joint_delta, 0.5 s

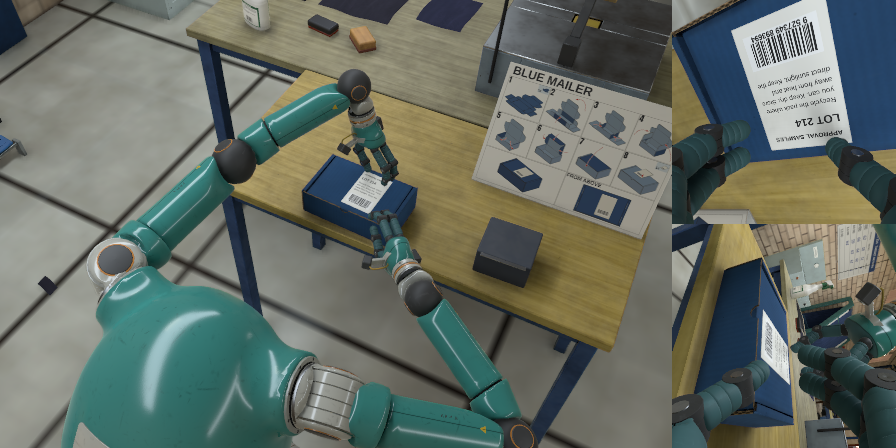R joints 51 74 -17 135 49 -24 40, 520 -94 909, 62 77 -15, 25 -1 97, 21, tips 0 -20 146, 12 18 146, -12 19 146. L joints 126 26 -48 39 -97 99 111, 664 -21 908, 0 -29 -96, 35 90 -27, 57, tips 0 40 146, 12 -33 146, -12 -33 147. Torso joints 299. Base. Camera -284 -489 1976, 55 34 -77, 51 -86 -1

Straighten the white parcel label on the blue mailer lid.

R502499498499500499500501t500500500i500500500m500500500 L586388400299436549238494t500494499i500500500m500500500 B500500500
